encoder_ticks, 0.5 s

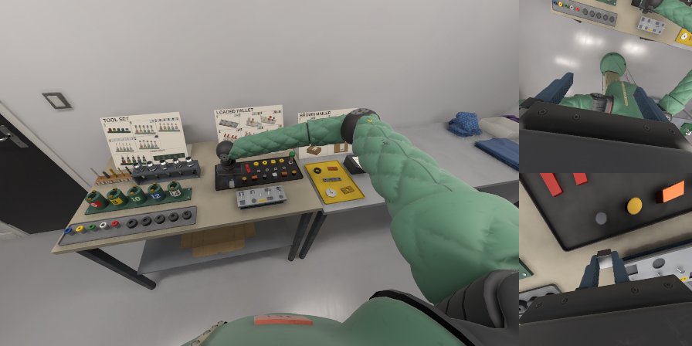R joints 82 23 -106 95 -101 72 -101, 747 24 70, 1 0 -100, -8 -100 0, 23. L joints 161 53 -105 112 -34 113 -115, 419 262 870, 0 0 -100, 0 -100 0, 110. Torso joints 829. Base. Head -10 45. Camera 143 -11 740, 69 -12 -71, -17 -98 0
2976,2314,847,3132,901,2863,903,23,3882,2654,849,3319,1658,3330,734,110,829,0,0,2048,1934,2559

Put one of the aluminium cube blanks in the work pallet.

2987,2376,823,3236,881,2857,893,0,3881,2656,849,3318,1656,3331,732,110,829,0,0,2048,1934,2559
